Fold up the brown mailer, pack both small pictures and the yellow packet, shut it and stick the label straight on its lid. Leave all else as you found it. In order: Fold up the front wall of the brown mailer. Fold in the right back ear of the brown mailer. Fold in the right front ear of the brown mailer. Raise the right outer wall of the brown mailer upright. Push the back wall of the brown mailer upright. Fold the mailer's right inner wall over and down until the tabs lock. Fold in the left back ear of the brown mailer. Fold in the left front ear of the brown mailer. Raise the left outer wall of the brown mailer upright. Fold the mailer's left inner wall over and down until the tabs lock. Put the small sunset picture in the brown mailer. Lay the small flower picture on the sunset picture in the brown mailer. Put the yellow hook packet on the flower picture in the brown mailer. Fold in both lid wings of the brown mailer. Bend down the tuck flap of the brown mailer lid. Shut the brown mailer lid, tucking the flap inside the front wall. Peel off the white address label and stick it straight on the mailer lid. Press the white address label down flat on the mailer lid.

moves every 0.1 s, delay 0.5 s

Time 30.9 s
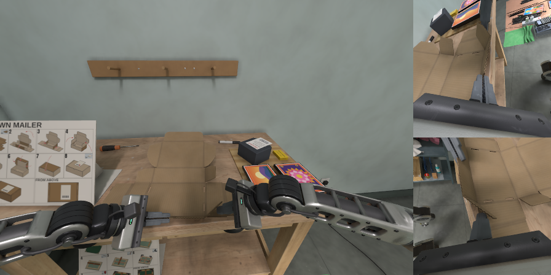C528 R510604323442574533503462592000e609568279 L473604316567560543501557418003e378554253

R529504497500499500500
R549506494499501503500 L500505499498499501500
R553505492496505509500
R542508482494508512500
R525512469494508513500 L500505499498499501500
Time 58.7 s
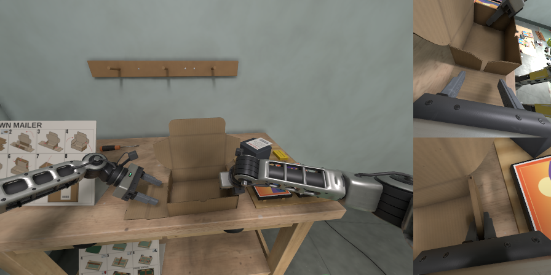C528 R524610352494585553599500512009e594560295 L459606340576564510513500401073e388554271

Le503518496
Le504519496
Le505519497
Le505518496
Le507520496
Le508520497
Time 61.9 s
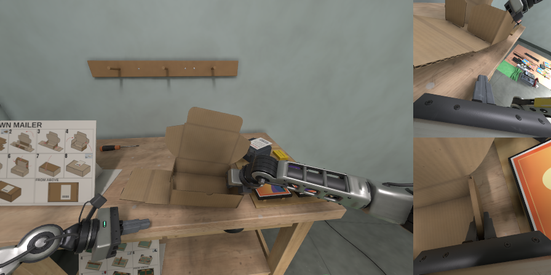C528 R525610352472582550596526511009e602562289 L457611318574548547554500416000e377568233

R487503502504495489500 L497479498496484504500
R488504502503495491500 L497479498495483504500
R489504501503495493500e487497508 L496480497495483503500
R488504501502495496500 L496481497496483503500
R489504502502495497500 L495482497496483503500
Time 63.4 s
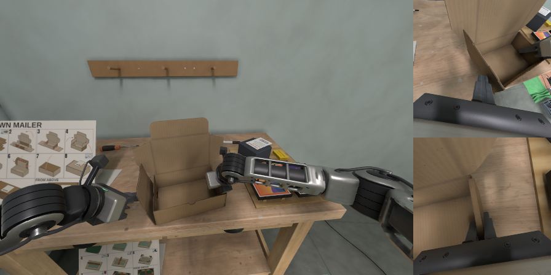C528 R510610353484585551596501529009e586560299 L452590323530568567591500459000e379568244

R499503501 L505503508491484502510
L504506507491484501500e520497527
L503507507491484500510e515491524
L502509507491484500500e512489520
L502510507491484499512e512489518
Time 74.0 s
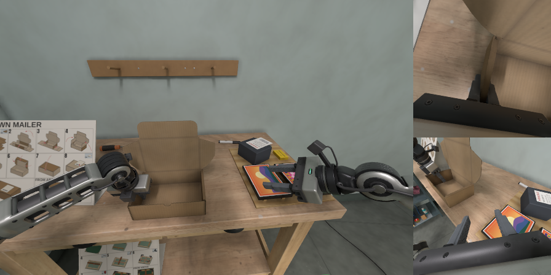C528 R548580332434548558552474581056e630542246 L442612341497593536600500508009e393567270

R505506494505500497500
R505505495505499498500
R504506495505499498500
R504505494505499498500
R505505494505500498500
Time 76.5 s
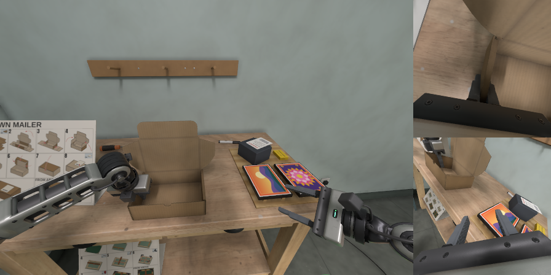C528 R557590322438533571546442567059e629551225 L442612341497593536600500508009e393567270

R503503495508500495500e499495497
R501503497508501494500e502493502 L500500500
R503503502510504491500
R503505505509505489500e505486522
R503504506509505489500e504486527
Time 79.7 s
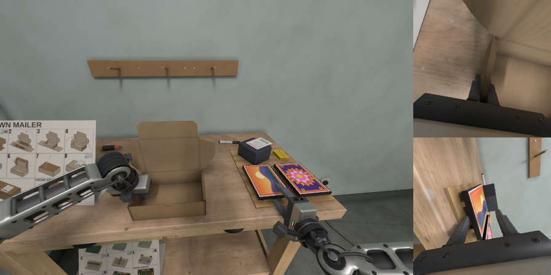C528 R562602338489516598498401515059e623551266 L442612340497593536600500508009e393567270

R500500500500500500460
R500499500500500500477
hold
R500500500
R500498500
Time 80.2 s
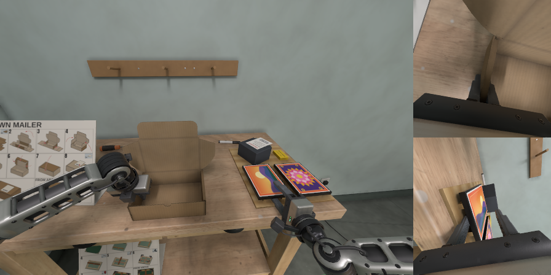C528 R562603340489516598498401516054e623551266 L442612340497593536600500508009e393567270

R500491497
R500481494
R501476493
R499476492501499500500
R488478487500493500500
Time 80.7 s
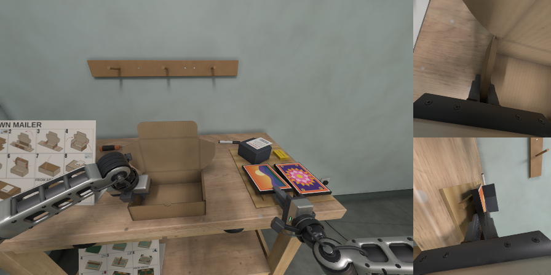C528 R562602340489516598498401516013e623551266 L442612340497593536600500508009e393567270

R476479482498486500500
R470481481498482501500
R470482482499481502500
R470484485500482503500
R470485487500482503500
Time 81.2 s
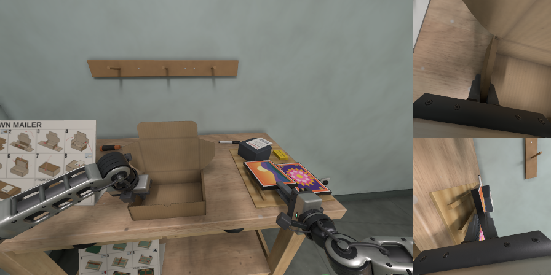C528 R561593337487517598498401517012e626547260 L442612340497593536600500508009e393567270

R468485490501481504500
R468487491501482504500
R467490494501482503500
R465493496501482501500
R462498499500482500500e491499531
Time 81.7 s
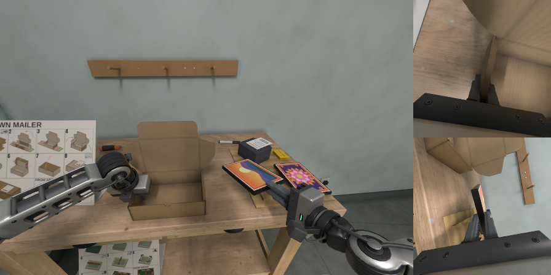C528 R545584327456519588495402519012e629544251 L442612340497593536600500508009e393567270

R460504502499482499500
R458509506498482496500
R459514508496483494500
R462514509496485492500
R466514510496486490500
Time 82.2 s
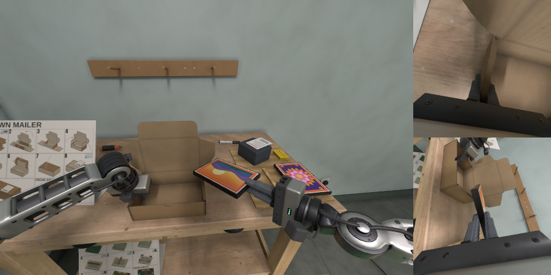C528 R528579324428517567492402516012e628544255 L442612340497593536600500508009e393567270

R471510512496486489500
R475506513496486490500
R480499515498485491500
R485494516499484493500
R490488517501484495500
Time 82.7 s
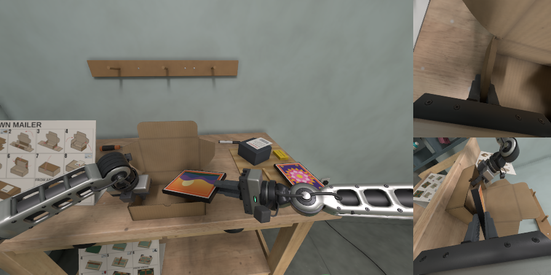C528 R506585328413529541476405518012e617542277 L442612340497593536600500508009e393567270

R494484517503483497500
R498481516504483498500
R500482515504484499500
R500487509503490500500
R500495503
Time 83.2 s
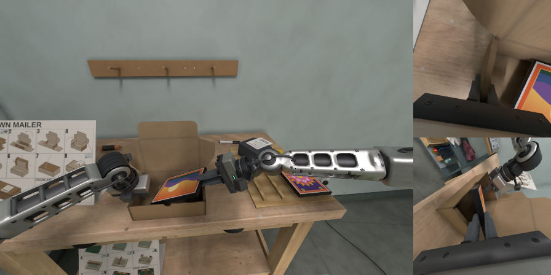C528 R495586336413547513455412513012e604540292 L442612340497593536600500508009e393567270

hold
R500500500500500500500
R500500500
hold
hold
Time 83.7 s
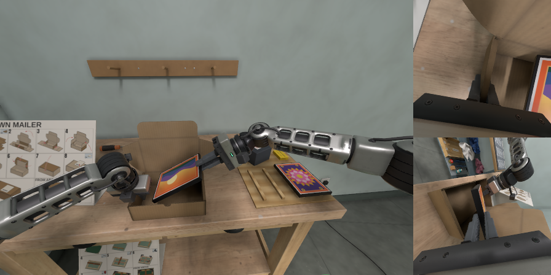C528 R494578343413550494450413496012e595542298 L442612340497593536600500508009e393567270

hold
R500499499
hold
R500499499
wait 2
R500499500
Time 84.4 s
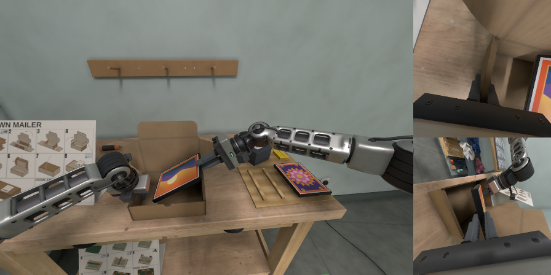C528 R494578343414550494450413496012e595542298 L442612340497593536600500508009e393567270

R495506500499499501500
R487518500499499502500e490509505
R481526499e485516507
R482526499500500502500e486522505
R485521499500500502500e488522503
R488518499500500502500
R488513499501500499500
R489510499501500493500
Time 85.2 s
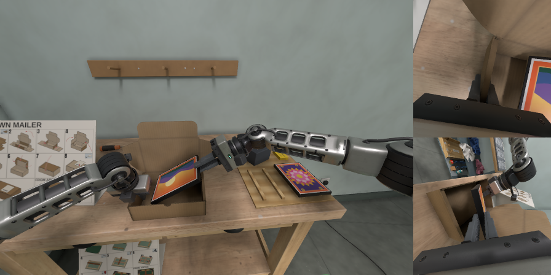C528 R492581342413549492451413496012e593544299 L442612340497593536600500508009e393567270

R491509499501500486516
R495512498502500481500
R496513498502500480519
R498509500502500481500
R499510500502500482508 L501499500
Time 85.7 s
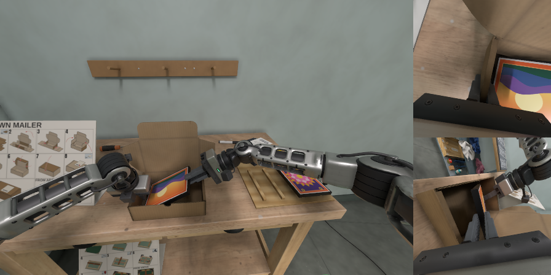C528 R483592342413548492452412496013e586553301 L442612340497593536600500508009e393568270

R499511500502500482500
R498512500501500482509e471477504
R498513500501500483500
R497513500502500483511
R497514499502500483500
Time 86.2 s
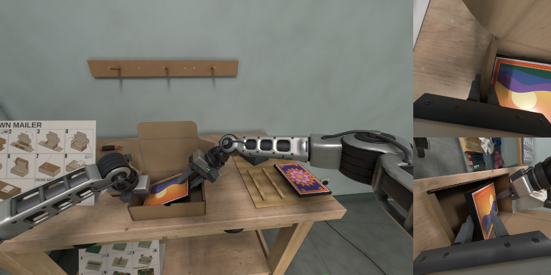C528 R481597341430571494429430494037e577540306 L442612340497593536600500508009e393568270

R496514499502500483513
R495515499501500483500
R498511500501500483514
R502503500502500483500
R505491500502500487507
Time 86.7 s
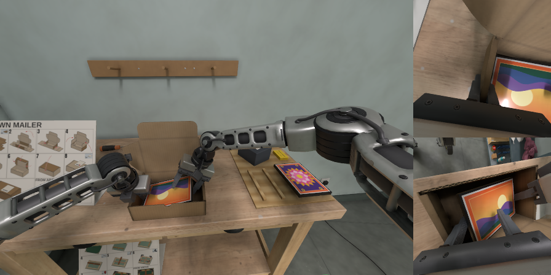C528 R480604342456590496410456492066e562530308 L442612340497593536600500508009e393567270

R503477500501500494500
R501469500
R500466500e502480496
R499473500
R500487500
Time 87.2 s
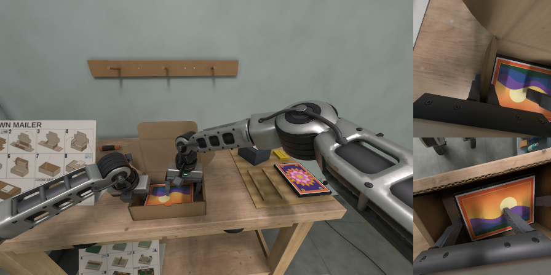C528 R479610341487599499401487491093e543528307 L442612340497593536600500508009e393567270

hold
hold
hold
hold
R522501504501504508497
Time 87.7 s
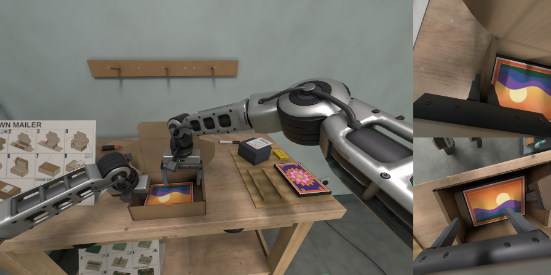C528 R480595342493600500401493491100e542519305 L442612340497593536600500508009e393567270

R543501507501509516500
R555499509501511520496
R552499507502510521494e580502489
R550497507503510522500e578508481
R550495507503510523497e576519475
R547494508503510525500e571528469
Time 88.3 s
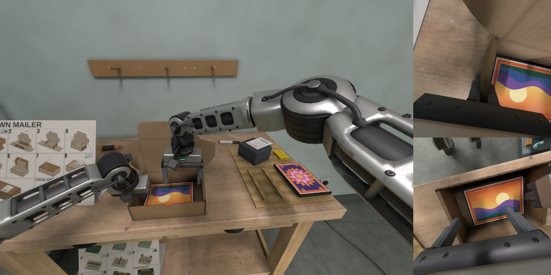C528 R483595342489599501401489493099e548518305 L443612340497593536600500508009e393567270

R540491508504510526496e560531466
R531489507505508526500
R522487505505507525495
R512488501506505525500
R504489497507504525494
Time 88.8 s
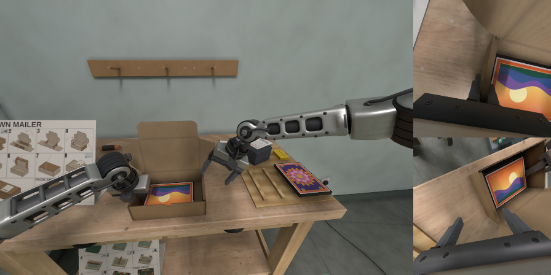C528 R510594346452587510413451510088e590521298 L442612340497593536600500508009e393567270

R501492494506503520500
R500495492504502514500
R499496491504501510500e506523485
R498497491504500510500e504530484
R500498490503501510493e502535481
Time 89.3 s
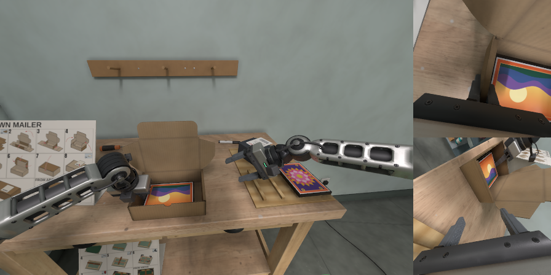C528 R525588349420555526447416514079e614539282 L442612340497593536600500508009e393567270

R506498488503502509500e503534475
R512499486503503508500e504531469
R515499485502504507500e503529467
R515499484502504507500e501528466
R517500484502505506496e499528463
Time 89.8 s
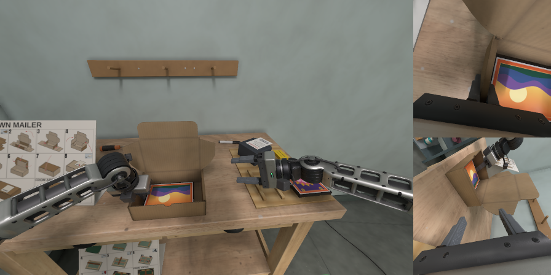C528 R525585345410529533472404508073e619554272 L442612340497593536600500508009e393567270

R525502483502506505500e498525458
R532503483501507505500e496522453
R537504482501509504500e492520449
R544507481501511503500e488519444
R551510481500513503500e484517443
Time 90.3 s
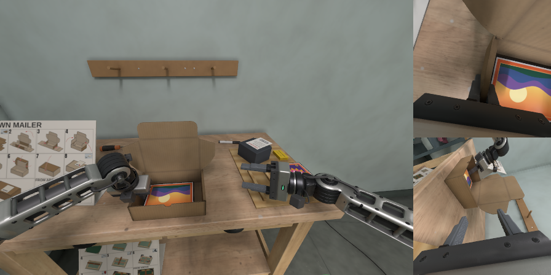C528 R531584338409514539486401504066e620570256 L442612340497593536600500508009e393567270

R555511482499515502497e480515446
R556512483499517501500e475514451
R556512485498518500500e469516458
R556513489497520500500e463520467
R554513494497523501500e464519475
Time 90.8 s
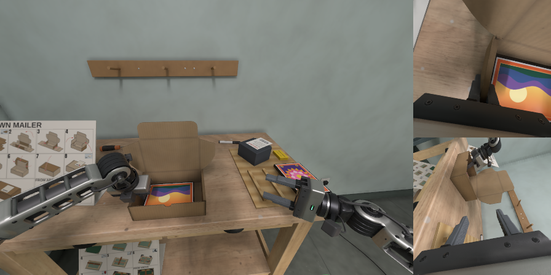C528 R548586328415506552494400503062e617582231 L442612340497593536600500508009e393568270

R549513502497526500500e476510482
R540511514496527499500
R529508520497524498500
R516505518498518498500
R508503514498512498500
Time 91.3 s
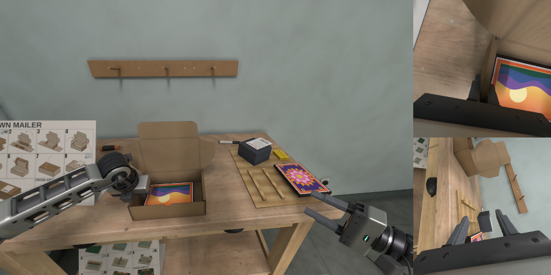C528 R578592319435508576497400507059e603590206 L442612340497593536600500508009e393567270

R505501512499510498500
R502500511500508498500e512492506
R502499511500507498500e483521508
R504501509499507499500e470532509
R504502504499505500500e481519505
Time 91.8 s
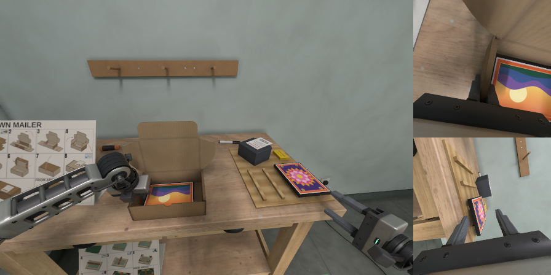C528 R597597325473513595499401514059e599590202 L442612340497593536600500508009e393567270

Re494505501
hold
hold
R501508510
R502514519
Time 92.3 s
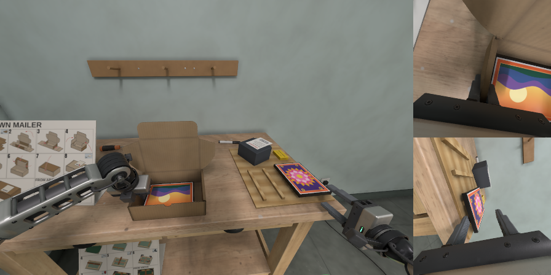C528 R599598331488515598498401515059e598593205 L442612340497593536600500508009e393567270

R501511521
R500506517
R498503515
R498501513
R499500508
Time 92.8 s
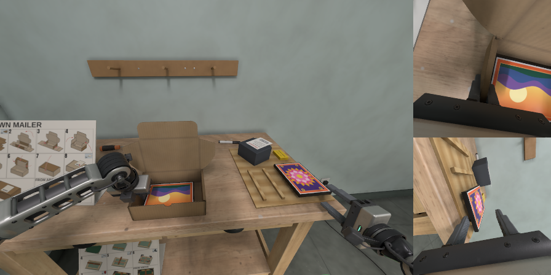C528 R599599333489516598498401516059e597595207 L442612340497593536600500508009e393567270

hold
hold
R500500499500501500460
R500500499500501500460
R500499500500500500461
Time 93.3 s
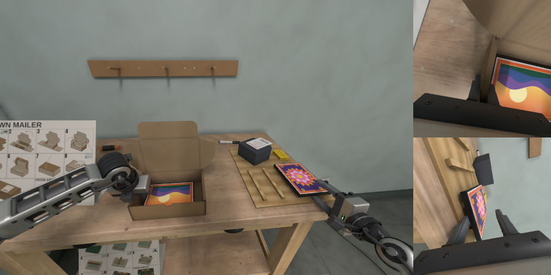C528 R599602342489515598498401515059e597599216 L442612340497593536600500508009e393567270

hold
hold
R500501500
R500499499
R501491497
